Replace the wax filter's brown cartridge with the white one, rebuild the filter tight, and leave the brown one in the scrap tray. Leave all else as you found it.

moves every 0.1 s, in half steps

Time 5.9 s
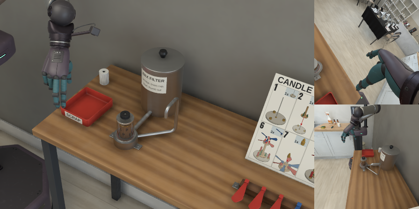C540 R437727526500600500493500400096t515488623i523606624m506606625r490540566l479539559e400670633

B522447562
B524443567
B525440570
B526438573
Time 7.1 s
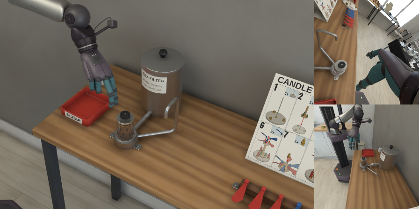C540 R468727527500600500558500419096t515488623i523606624m506606625r490540566l479539559e371670588

B524442568
B522446564
B521450560
B519454555
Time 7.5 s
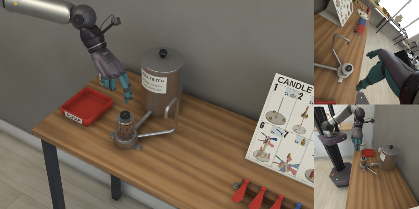C540 R476727531500600500573500432096t515488623i523606624m506606625r490540566l479539559e369670573

B516458549
B514464542
B512469535
B509475529
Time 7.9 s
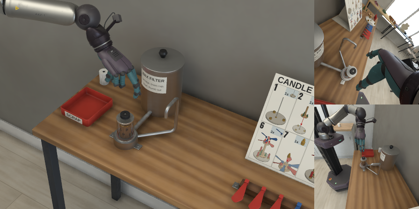C540 R481727535500600500581500442096t515488623i523606624m506606625r490540566l479539559e369670562

B506481522
B504488514
B502494506
hold
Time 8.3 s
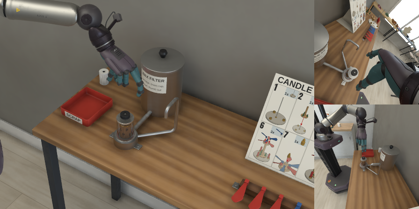C540 R482727537500600500584500446096t515488623i523606624m506606625r490540566l479539559e369670558

hold
hold
hold
R501502496500520500500t500502501i501497501m500498500
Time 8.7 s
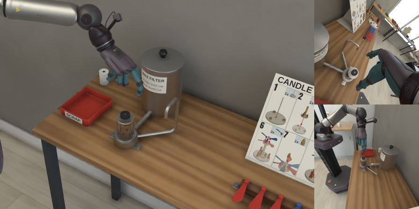C540 R482727537500600500584500446096t515488623i523606624m506606625r490540566l479539559e369670558

R499506496500542500500t500512501i501485501m500488500
R498514494500576500500t500511501
R498518492500604500500t500513501i500489500m500488500
R500522492500626500500t500512500i500490500m500488500e599598529
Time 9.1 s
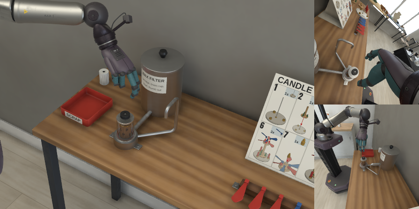C540 R482729536500600500567500426080t515499624i524591626m506595625r490540566l479539559e375680562

R499524490500638500500t500512500i500490500m500488500e620582513
R499526490500640500500t500501500i499500500m501500500e632566497
R497524490501634502500t500514499i499494499m500494499r500500498l500500499e631532478
R497518490499610502500t500504500i500497500m500495500r501500500l500499500e612498469
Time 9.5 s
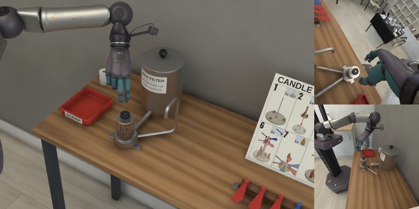C540 R482733536501600500490500400061t515510625i523584626m506586625r490540566l479539559e394691563

R498514492501582502500m500495500e580468466
R498506494501550502500t500509499i500494500m500495500r500501500l501500500e549470474
Rt500499500i500501500m500499500r499500500
Ri500501500
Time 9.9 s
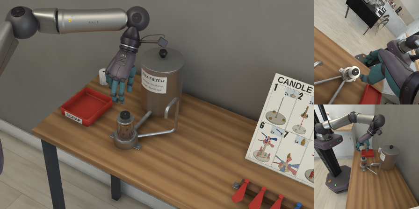C540 R482735535500600500456500410044t515519624i523577625m506579625r490541566l479539559e404688559

hold
Rm500501500l500500501
hold
hold
R499508496e502508499
